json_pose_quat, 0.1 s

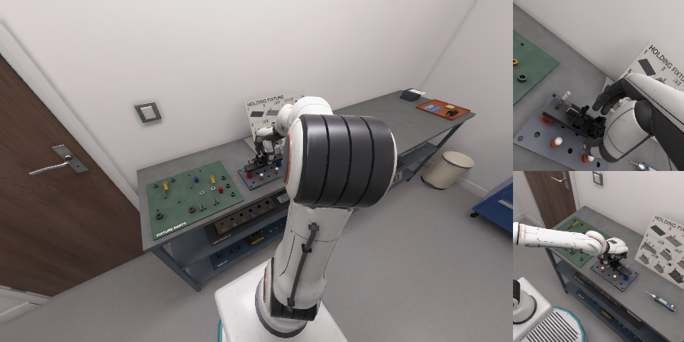R 565 -228 121, 2 -3 -100, 100 -3 2, 64, tips 21 24 177, 34 108 178, 9 111 178, -14 57 88, -31 56 80. Base. Head -28 45. Camera 13 117 658, 63 -34 -70, -47 -88 0
{"arm": {"position": [0.565, -0.228, 0.121], "rotation": [0.018, 0.716, 0.697, -0.005], "gripper": 0.064, "thumb": [0.021, 0.024, 0.177], "index": [0.034, 0.108, 0.178], "middle": [0.009, 0.111, 0.178], "ring": [-0.014, 0.057, 0.088], "little": [-0.031, 0.056, 0.080]}, "base": [0.000, 0.000, 0.000], "head": [-0.493, 0.778]}

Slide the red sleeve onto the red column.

{"arm": {"position": [0.566, -0.229, 0.131], "gripper": 0.063, "thumb": [0.021, 0.025, 0.177], "index": [0.034, 0.107, 0.179], "middle": [0.009, 0.108, 0.178], "ring": [-0.014, 0.058, 0.090], "little": [-0.030, 0.056, 0.081]}, "head": [-0.492, 0.778]}
